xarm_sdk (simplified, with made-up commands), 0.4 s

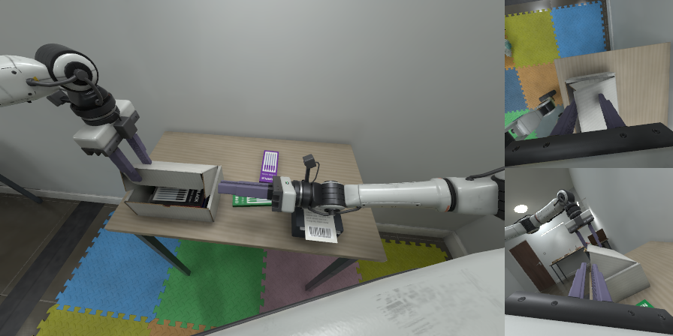R 422 -17 152, 35 94 0, 74 -27 -61, 14. L 534 190 153, 2 -1 -100, 94 -34 2, 48. Base. Head -14 50. Camera 144 -19 547, 62 -16 -77, -24 -97 0
right.set_servo_cartesian([422.5, -17.2, 152.3, -89.9, -52.3, -20.4])
right.set_gripper_position(91)
left.set_servo_cartesian([534.3, 189.7, 153.5, 179.0, 0.0, 69.9])
left.set_gripper_position(318)
base.move(0.0, 0.0, 0.0)
head.move(-14.1, 50.1)

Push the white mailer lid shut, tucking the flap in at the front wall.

right.set_servo_cartesian([423.1, -17.1, 151.8, -90.0, -52.2, -20.4])
left.set_servo_cartesian([520.3, 195.6, 132.9, 180.4, 0.0, 69.4])
left.set_gripper_position(560)
base.move(-0.1, 0.0, 0.0)
head.move(-14.0, 50.1)
